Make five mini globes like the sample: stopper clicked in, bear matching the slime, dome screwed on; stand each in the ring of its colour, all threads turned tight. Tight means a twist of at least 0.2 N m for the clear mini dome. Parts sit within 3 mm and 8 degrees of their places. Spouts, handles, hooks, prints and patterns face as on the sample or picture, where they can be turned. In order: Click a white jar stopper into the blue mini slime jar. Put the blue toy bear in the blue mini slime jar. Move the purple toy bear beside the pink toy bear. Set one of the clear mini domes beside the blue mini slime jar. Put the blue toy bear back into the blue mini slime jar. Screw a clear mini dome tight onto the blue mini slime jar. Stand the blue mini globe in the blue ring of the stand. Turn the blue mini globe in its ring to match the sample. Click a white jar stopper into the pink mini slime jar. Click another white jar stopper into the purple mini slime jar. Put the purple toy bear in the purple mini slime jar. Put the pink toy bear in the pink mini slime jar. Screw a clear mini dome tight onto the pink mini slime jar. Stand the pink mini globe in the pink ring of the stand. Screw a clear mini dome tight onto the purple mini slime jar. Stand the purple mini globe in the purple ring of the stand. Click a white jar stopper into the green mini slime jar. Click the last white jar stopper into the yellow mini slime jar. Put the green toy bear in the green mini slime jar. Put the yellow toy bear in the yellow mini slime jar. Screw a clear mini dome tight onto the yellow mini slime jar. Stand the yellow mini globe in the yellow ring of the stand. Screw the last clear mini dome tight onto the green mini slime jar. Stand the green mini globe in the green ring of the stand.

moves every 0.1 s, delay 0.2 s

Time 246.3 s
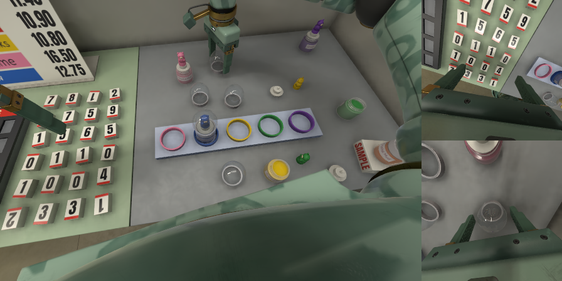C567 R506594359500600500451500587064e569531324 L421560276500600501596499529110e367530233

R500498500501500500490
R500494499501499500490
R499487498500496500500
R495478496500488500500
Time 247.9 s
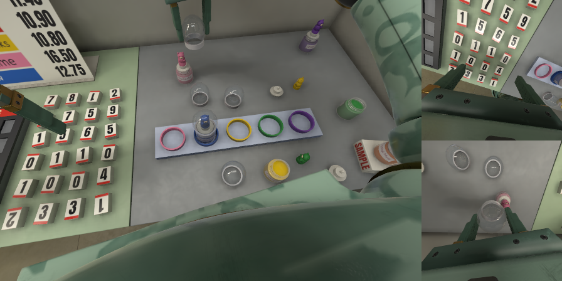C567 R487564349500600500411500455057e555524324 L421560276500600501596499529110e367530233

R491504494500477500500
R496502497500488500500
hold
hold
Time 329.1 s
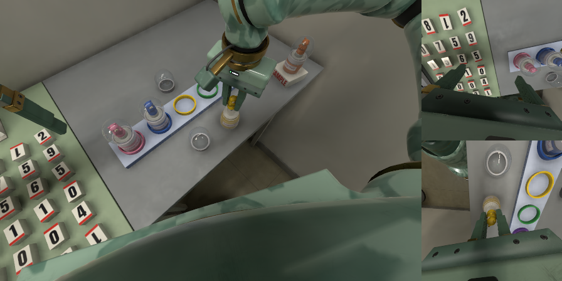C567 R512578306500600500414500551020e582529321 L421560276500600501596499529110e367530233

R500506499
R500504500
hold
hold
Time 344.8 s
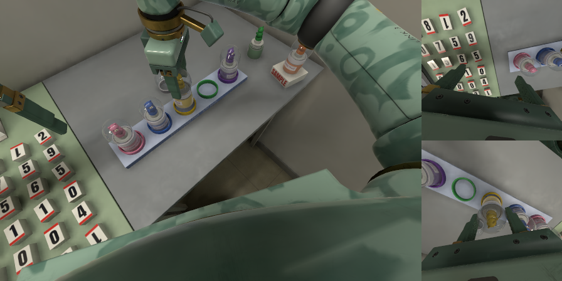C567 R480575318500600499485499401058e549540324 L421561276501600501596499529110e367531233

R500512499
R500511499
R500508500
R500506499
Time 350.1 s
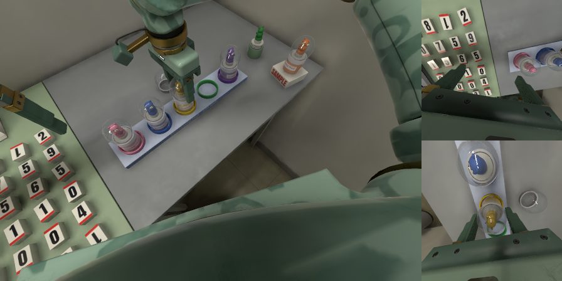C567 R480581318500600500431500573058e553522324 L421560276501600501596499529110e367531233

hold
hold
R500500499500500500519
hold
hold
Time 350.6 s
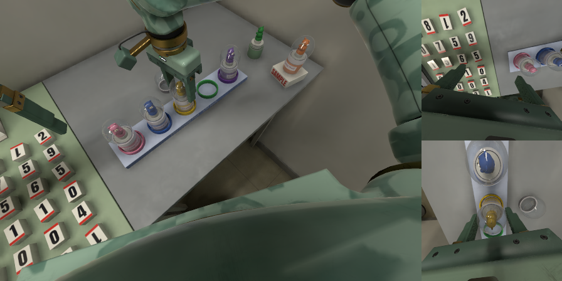C567 R480581318500600500422500563058e552523324 L421561276501600501596499529110e367531233

hold
R501499500
R501494500
R500488500
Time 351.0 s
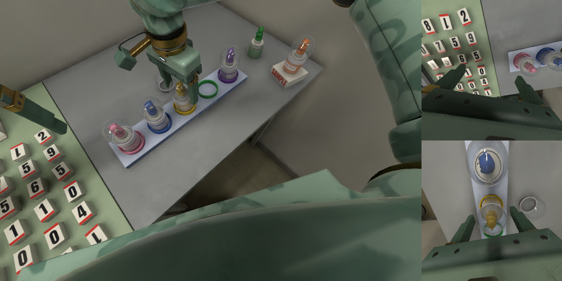C567 R480581318500600500422500563077e552523324 L421561276501600501596499529110e367531233

R500478500
R499470501
R495467506500499500500
R489470513
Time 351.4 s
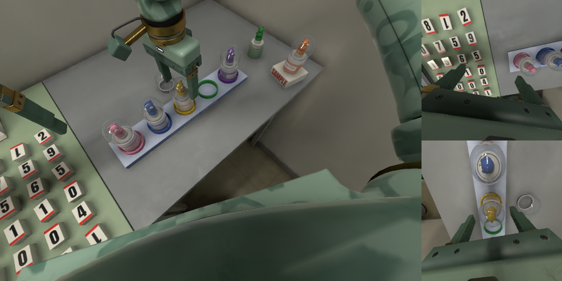C567 R480575318500600500422500563077e553520324 L421561276501600501596499529110e367531233

R481480523500499500500
R475491531500498500500
R475506532
R477518529501498500500
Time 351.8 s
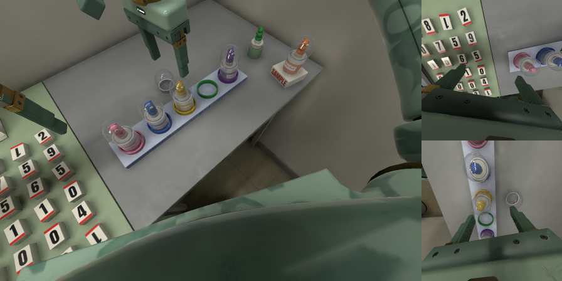C567 R474565325500600499421500562077e548513322 L421561276500600501596499529110e367531233

R482528523
R487531517501499500500
R492526511
R495518506
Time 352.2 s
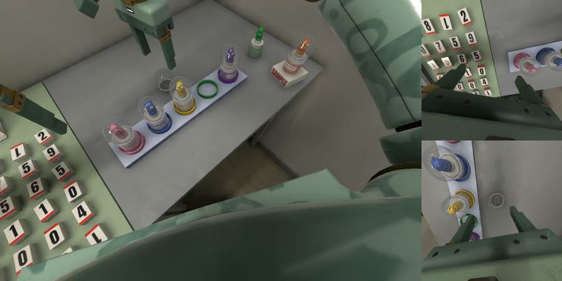C567 R466572337501600499420501560077e537520321 L421561276500600501596499529110e367531233

R498509503
hold
hold
hold
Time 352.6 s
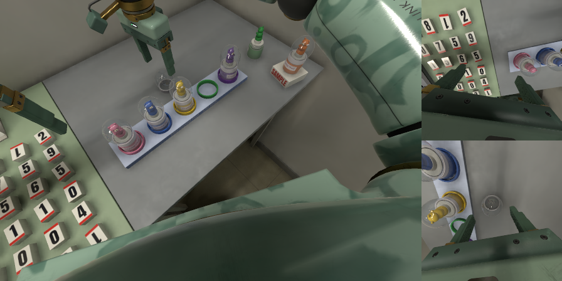C567 R464579339501600500420501559077e534526321 L421561276500600501596499529110e367531233

R500513500
R500527500
R500532500
R500527499
R500519499
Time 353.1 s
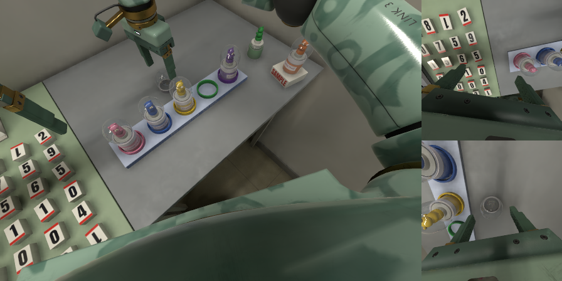C567 R464585339501600500420501560077e534529321 L421561276501600501596499529110e367531233

R500512499
R500506500
hold
hold
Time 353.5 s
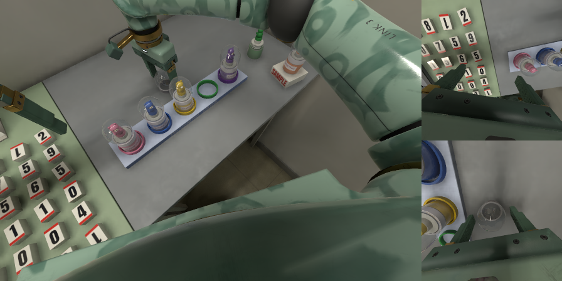C567 R464593339501600500420501560077e534535321 L421561276501600501596499529110e367531233

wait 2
R501499499500500501460
R501499499500500501460
R500499499500500500460
R500499500500500500490
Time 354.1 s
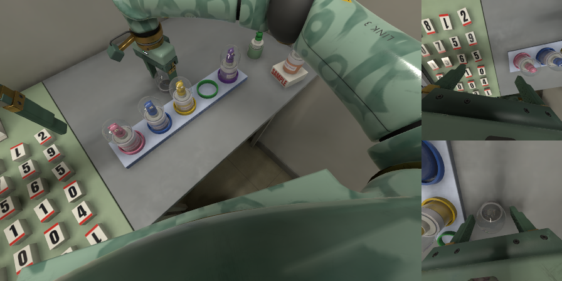C567 R464594339500600500420500559077e534535321 L421561276501600501596499529110e367531233

R500498500500499500490
R501494500500499500490
R504487501500498500500
R512477505500493500500
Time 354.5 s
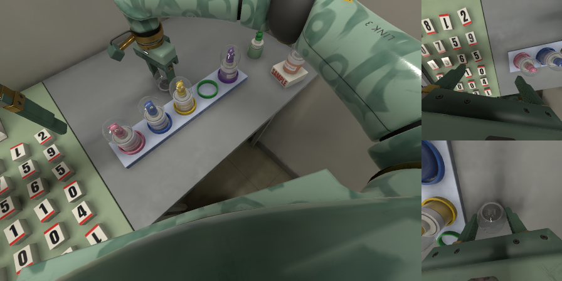C567 R464594339500600500419500559058e534535321 L421561276501600501596499529110e367531233

R521469509500487500500
R531463514500480500500
R538461517500475500500
R542461519500472500500
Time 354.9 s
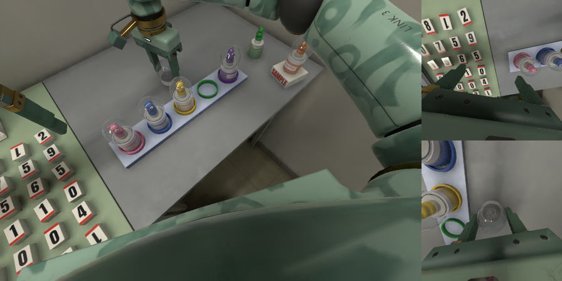C567 R468585341500600500414500551058e539531322 L421561276501600501596499529110e367531233

R543462519500471499500
R544463520500471499500
R545464520500470499500
R548470521500469500500
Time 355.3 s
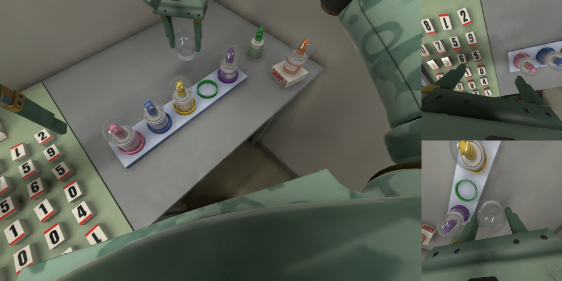C567 R483571348499600500402499520058e553525324 L421561276501600501596499529110e367531233

R550479522500467500500
R552492524500466499500
R553502524500465499500
R554510524500465499500e530515496
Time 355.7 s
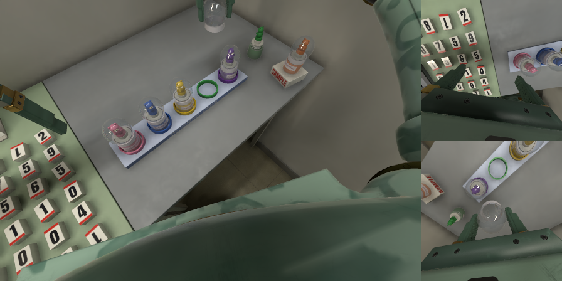C567 R504557358499600500405499470058e566523324 L421561276501600501596499529110e367531233

R554514524501465500500e529515495
R551516523501466500500e525515494
R546516521500469500500e519516494
R535513515500476499500
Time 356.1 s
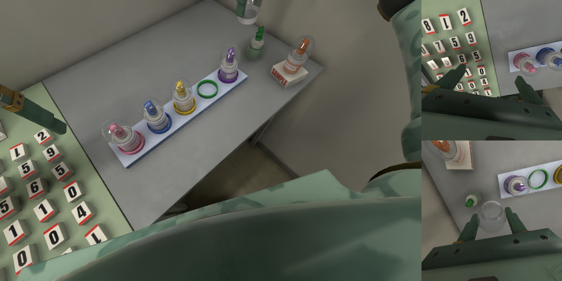C567 R527560368499600499431499427058e578529322 L421560276501600501596499529110e367530233

R524509510501484499500
R511503505501492500500
R504500501500497500500
hold
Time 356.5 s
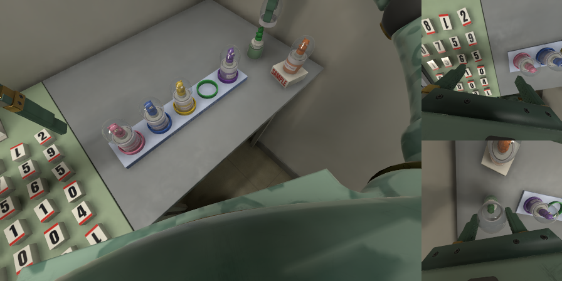C567 R542566375500600499461499408058e584535320 L421561276501600501596499529110e367531233

hold
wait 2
R499499499
hold
hold
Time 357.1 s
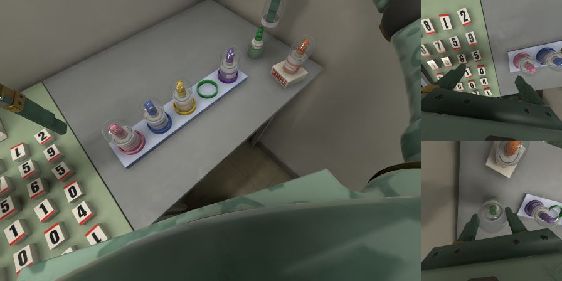C567 R543566375500600499464499407058e584535321 L421561276500600501596499529110e367531233

hold
R492504503500500500509
R485509505
R487518504501500500509
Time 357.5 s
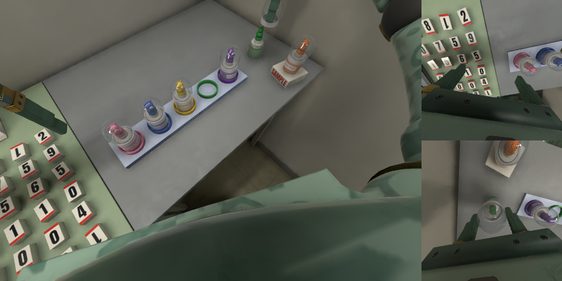C567 R543566375500600499464499407058e584535321 L421561276500600501596499529110e367531233

R495524501
R500526499500500500509
R501523499500500500500
R500517500
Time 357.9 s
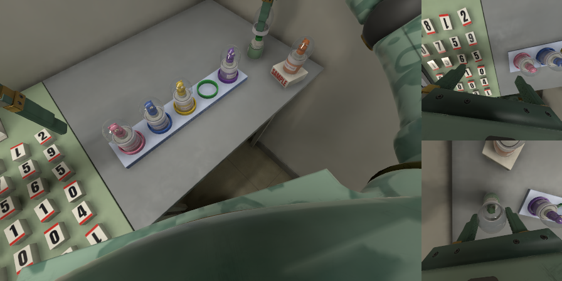C567 R539575377500600500464500407059e580540321 L421561276500600501596499529110e367531233

R501510500
R500504499
R500501499
hold
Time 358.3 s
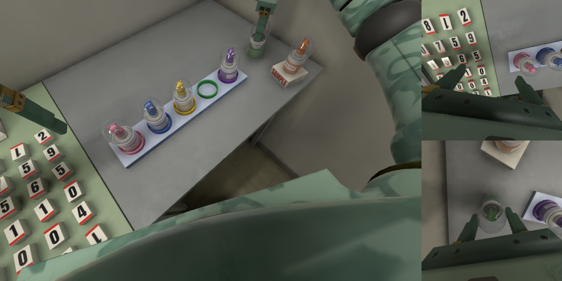C567 R539581377500600500463500407059e580545321 L421561276501600501596499529110e367531233

hold
hold
R501500500
hold
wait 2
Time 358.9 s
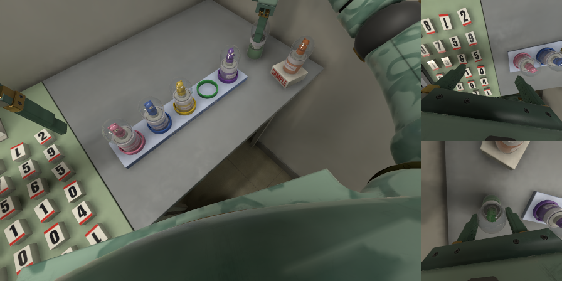C567 R539581377500600500464500407059e580545321 L421561276501600501596499529110e367531233

R500501499
R501504499
R501505499
R500504499
R500504499
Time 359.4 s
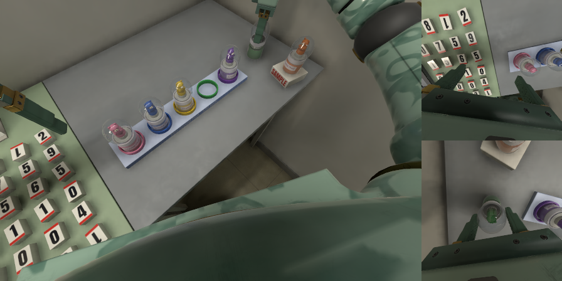C567 R539582377500600500464500407059e580546320 L421561276501600501596499529110e367531233

R500504500500500500509
hold
hold
hold
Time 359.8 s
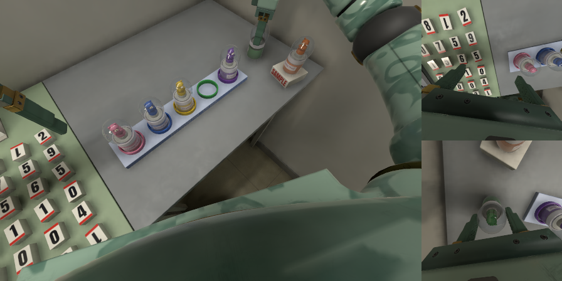C567 R539584377500600500464500407059e581547320 L421561276501600501596499529110e367531233

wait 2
R501501499500500499490
R501501499500501499500
R501503500499508500500
R500506500499518500500
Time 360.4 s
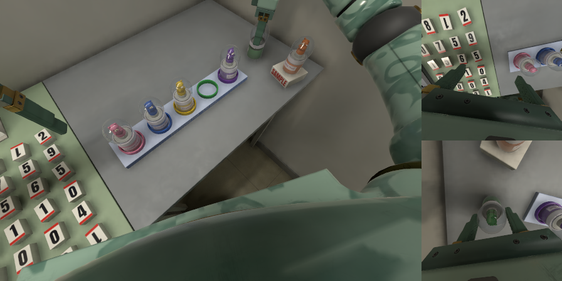C567 R539584377500600500464500407058e580547320 L421561276501600501596499529110e367531233

R500506499500534500500
R501507499500548500500
R501507499499555500500
R501507499499557500500
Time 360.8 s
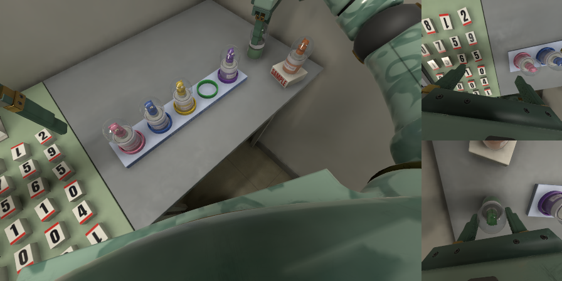C567 R539584377500600500448500415058e581546321 L421561276501600501596499529110e367531234

R500507499499558500500
R500507499499558500500
R500507499499557500500
R500507499499557501500
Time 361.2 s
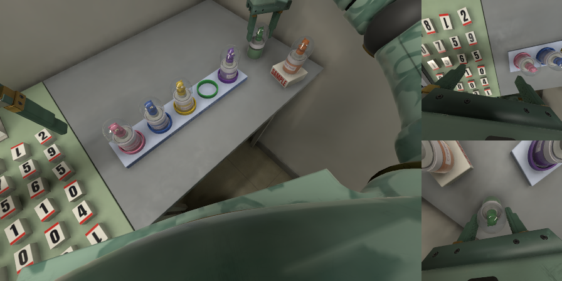C567 R539584377500600500401500486058e582542321 L421561276501600501596499529110e367531233

R500507499499558501500
R500507499499558500500
R500507499499558500500
R500507499500557500500
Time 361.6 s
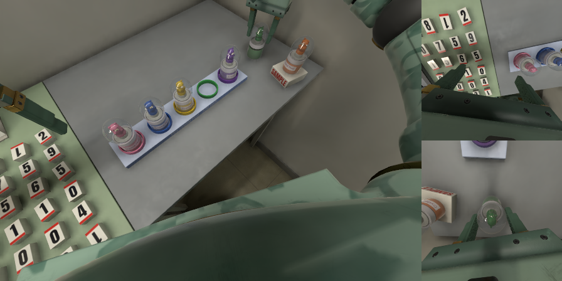C567 R539584377500600500422500563058e583538321 L421561276501600501596499529110e367531233

R500507499500557500500
R500507499499557500500
R500507499499558500500
R500507499500558500500
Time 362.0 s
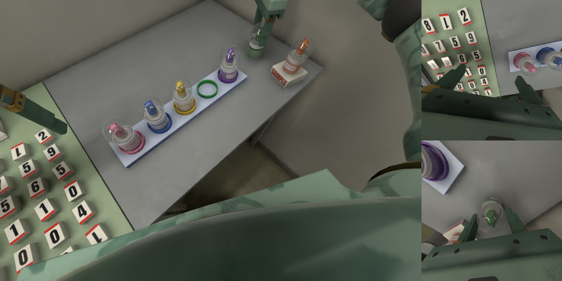C567 R539584377500600500493500600058e584535321 L421561276501600501596499529110e367531233

R500507499500557500500
R500507499499557500500e500490500
R500507499499558500500
R500507499499558500500
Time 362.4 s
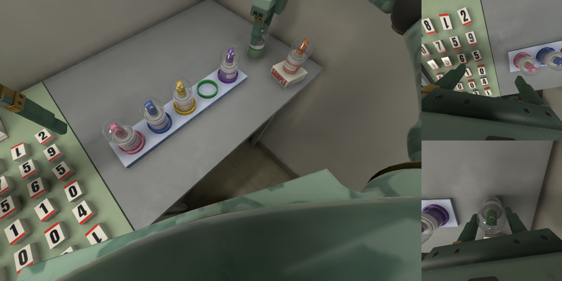C567 R539584377500600500568500573058e584531321 L421561276500600501596499529110e367531233

R500507499499557500500
R500507499499557500500
R500507499499558500500
R500507499499558500500
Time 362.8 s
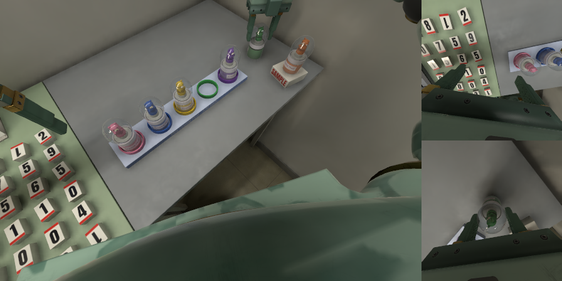C567 R539584377500600500600500500058e584527321 L421560276500600501596499529110e367531233

R500507499500558500500
R500507499500557500500
R500507499499557500500e497490499
R500507499499554500500e496489499
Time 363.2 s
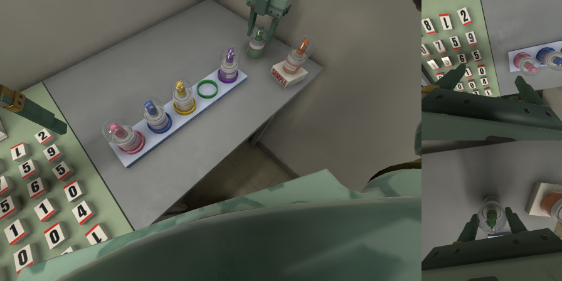C567 R539584377500600500568500427058e583523320 L421560276500600501596499529110e367531233

R500507499500535500500e498495500
R500507499500514500500
hold
hold
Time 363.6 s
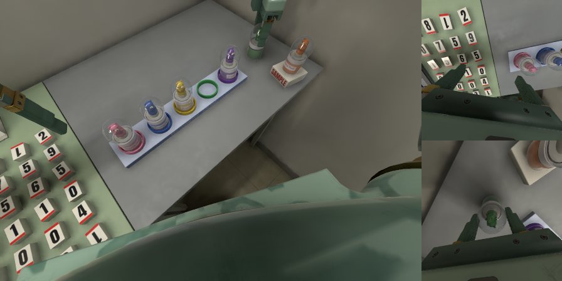C567 R539585377500600500506500400058e582519320 L421561276500600501596499529110e367531233

R500501499
R500494498500498500500
R498484496500490500500
R495474494500481500500
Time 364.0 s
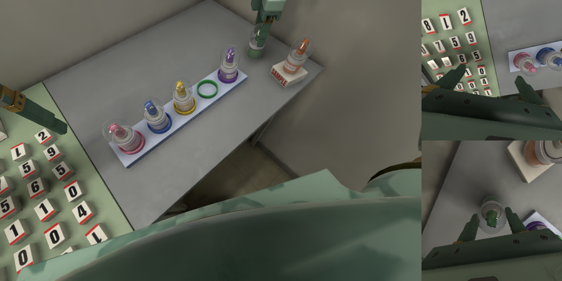C567 R539584377500600500503500400058e582519320 L421561276501600501596499529110e367531233

R492472491500469500500
R490474489500459500500
R489475488500454500500
R488476488500453500500
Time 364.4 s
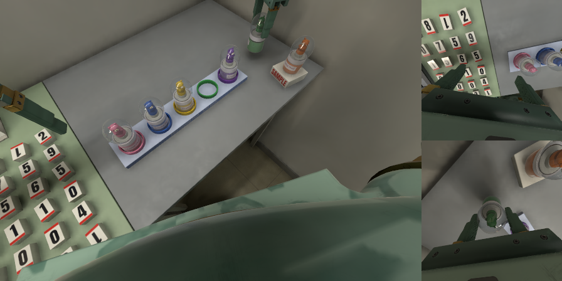C567 R537575374500600500537500407058e583516319 L421561276500600501596499529110e367531233

R488477487500453500500
R489477487500452500500
R489477487500452500500
R488478487499452500500
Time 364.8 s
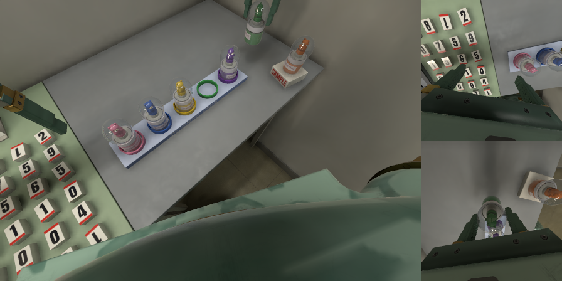C567 R532565369500600500587500451058e583514318 L421561276501600501596499529110e367531233

R488478487500452500500
R488478487500452500500
R489478487500452500500
R489480487500452499500
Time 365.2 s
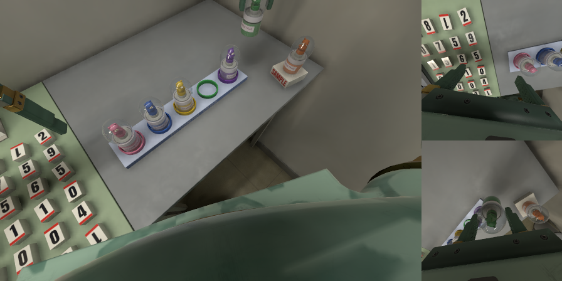C567 R527556364499600500598501519058e582513318 L421561276501600501596499529110e367531233

R488483487500451500500
R488487487500450500500
R488492487500450500500
R488496487500450500500
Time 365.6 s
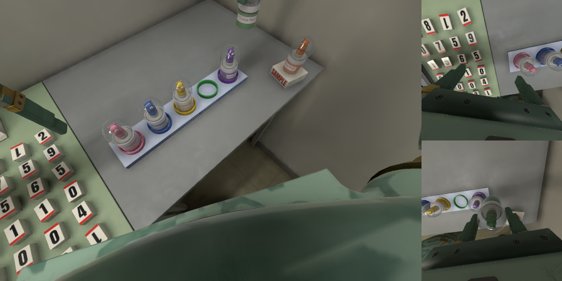C567 R522548359500600500562501579058e580513319 L421561276500600501596499529110e367531233

R487498486500449500500e493504503
R488500486500449500500e496500501
R488500486500449500500e495499501
R488500486500449500500e495500501
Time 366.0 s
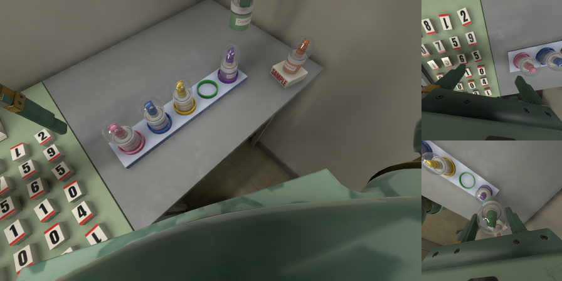C567 R516547353500600499493501600058e577515320 L421561276501600501596499529110e367531233

R488500486500449500500e493501502
R488500486500449500500e493501502
R488501486500449500500e494499501
R488501486500449501500e494499501
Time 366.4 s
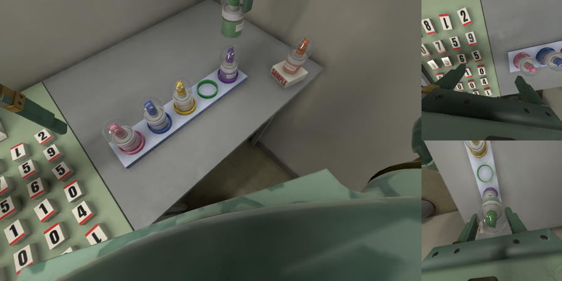C567 R511547348500600499428501569058e575515321 L421561276501600501596499529110e367531233

R488501486500449501500e494499501
R488502487500449500500e492502502
R488504487500449500500e491506503
R488507487500450500500e491507503
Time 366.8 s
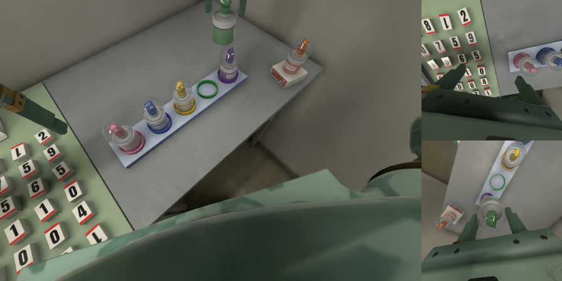C567 R506548342500600499400500502058e572515322 L421561276501600501596499529110e367531233

R489514487500453500500e492514504
R490523488500457500500e495518504
R491531490500462501500e496526504
R492535491500467501500
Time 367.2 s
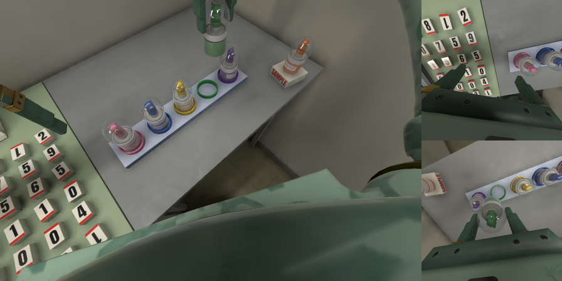C567 R501552337501600499422500437058e569518323 L421560276501600501596499529110e367530233

R494537491500471500500
R495536493500475500500
R496527495500481500500
R497517496500488500500
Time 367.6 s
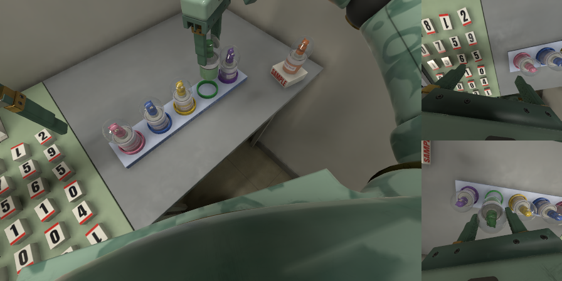C567 R498566334500600500455500411058e567532324 L421561276501600501596499529110e367531233

R498507497500494500500
hold
hold
R501499500500500500500
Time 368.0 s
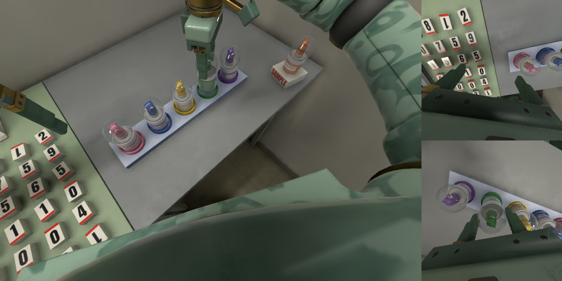C567 R497574332500600499474500403058e565541324 L421561276501600501596499529110e367531233

hold
hold
R500505499
R500510499
R500512499
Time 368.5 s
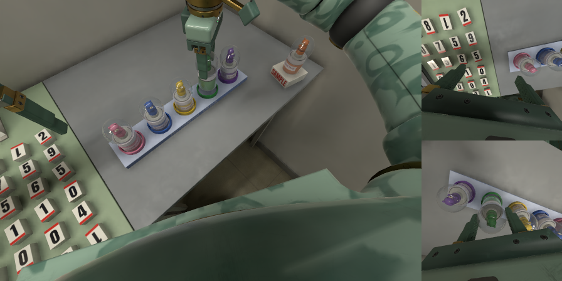C567 R497574332500600499475499403058e565541324 L421561276501600501596499529110e367531233

R500511500
R500509499
R500505499
R500502499
